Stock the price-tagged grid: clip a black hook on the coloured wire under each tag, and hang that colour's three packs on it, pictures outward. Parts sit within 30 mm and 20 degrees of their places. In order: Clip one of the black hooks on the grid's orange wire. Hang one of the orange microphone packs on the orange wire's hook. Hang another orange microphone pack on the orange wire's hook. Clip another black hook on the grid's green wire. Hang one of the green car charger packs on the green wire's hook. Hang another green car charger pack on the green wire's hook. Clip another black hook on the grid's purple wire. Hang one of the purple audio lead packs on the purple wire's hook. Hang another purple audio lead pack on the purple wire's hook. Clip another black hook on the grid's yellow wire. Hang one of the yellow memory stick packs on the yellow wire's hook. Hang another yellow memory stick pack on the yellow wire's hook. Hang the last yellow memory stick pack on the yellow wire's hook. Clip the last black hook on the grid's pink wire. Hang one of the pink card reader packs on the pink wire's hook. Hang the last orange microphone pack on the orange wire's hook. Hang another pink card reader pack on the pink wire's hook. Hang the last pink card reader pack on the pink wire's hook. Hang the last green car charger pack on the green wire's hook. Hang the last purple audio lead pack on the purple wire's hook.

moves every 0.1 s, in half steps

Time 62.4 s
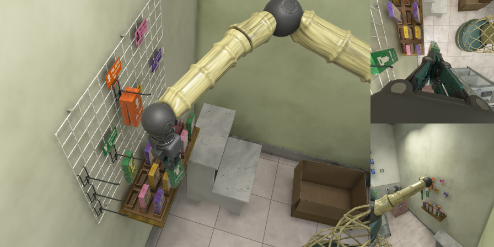C551 R488729397513599510585494447001e569651469

R425504508495456492500
R443500512496474494500
R461496509498488496500
R479498508
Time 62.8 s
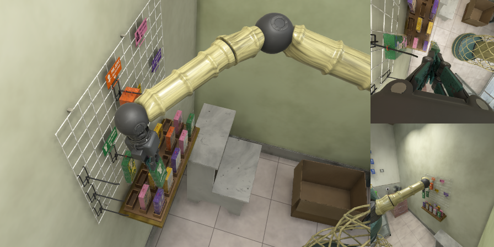C551 R474730398517598509594486469001e563657459

R491498507500500500500
hold
hold
hold
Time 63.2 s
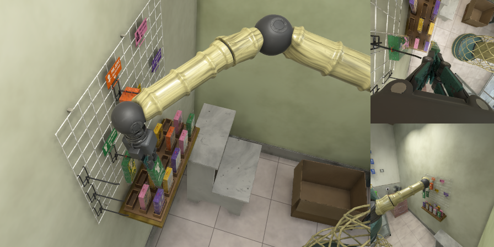C551 R473730399517598509594486469001e563658459

R490498503
R481498509
R477498508500500498500
R477500506
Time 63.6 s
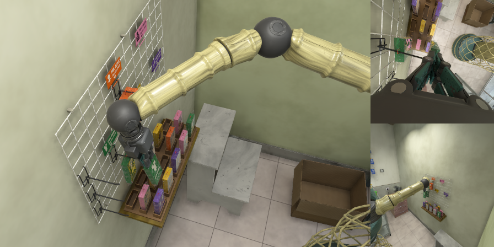C551 R470729401518598509594486469001e562659456

R482500505502500500500
R484500505502500502500
R484504505502500504500
R481510507503500508500
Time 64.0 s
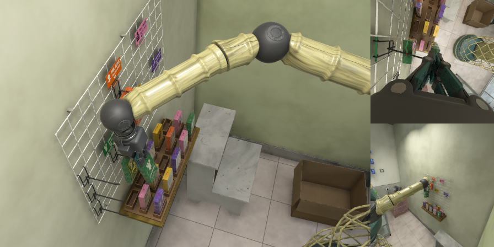C551 R465730402517598510594487469001e560660453

R475510508503500510500
R467506509505500514500
R463504511505500516500
R463504509505500516500
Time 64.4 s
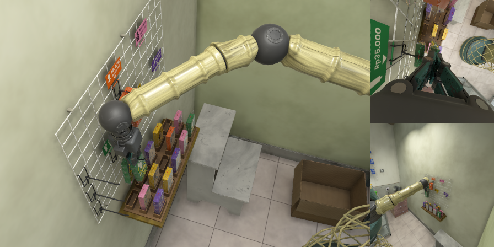C551 R459732404508599513595497469001e560661452

R469504510505500514500
R477502508503500510500
R488500505
hold
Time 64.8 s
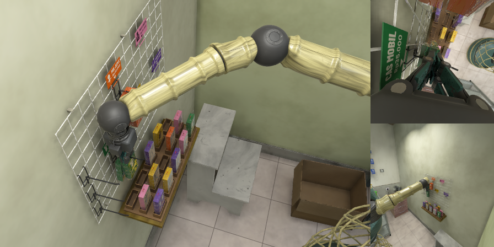C551 R453733406500599515595504468001e560661450

hold
hold
hold
R500498498500500500510
R500498498500500500508
